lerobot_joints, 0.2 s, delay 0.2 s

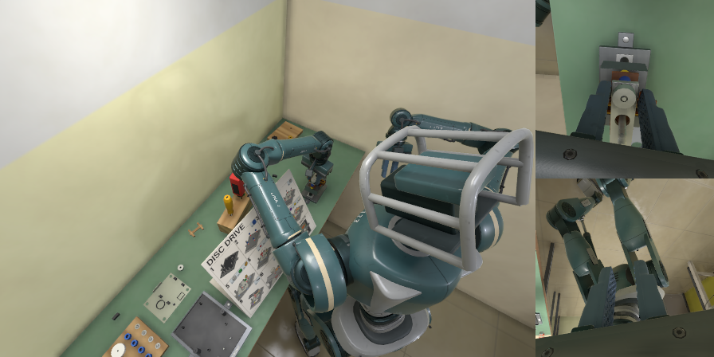R joints 101 62 -97 112 -55 100 -106, 321 -235 195, -46 18 -87, -36 -93 0, 20. L joints 110 13 -114 96 -72 70 15, 431 10 131, 0 0 -100, 87 49 0, 28. Torso joints 364. Base. Camera -100 368 958, 57 -18 -80, -31 -95 -1
{"right_j1.pos": 101.2, "right_j2.pos": 61.6, "right_j3.pos": -96.7, "right_j4.pos": 112.4, "right_j5.pos": -55.1, "right_j6.pos": 99.6, "right_j7.pos": -105.6, "right_grip.pos": 18, "left_j1.pos": 109.8, "left_j2.pos": 13.0, "left_j3.pos": -113.8, "left_j4.pos": 95.8, "left_j5.pos": -71.6, "left_j6.pos": 69.9, "left_j7.pos": 15.0, "left_grip.pos": 26, "t1.pos": 363.9, "forward.pos": 0.0, "left.pos": 0.0, "turn_left.pos": 0.0}

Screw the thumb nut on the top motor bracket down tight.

{"right_j1.pos": 101.2, "right_j2.pos": 61.5, "right_j3.pos": -96.7, "right_j4.pos": 112.4, "right_j5.pos": -55.0, "right_j6.pos": 99.6, "right_j7.pos": -105.5, "right_grip.pos": 18, "left_j1.pos": 114.5, "left_j2.pos": 10.8, "left_j3.pos": -119.3, "left_j4.pos": 95.9, "left_j5.pos": -66.3, "left_j6.pos": 65.3, "left_j7.pos": 64.3, "left_grip.pos": 26, "t1.pos": 363.3, "forward.pos": 0.1, "left.pos": 0.0, "turn_left.pos": 0.0}
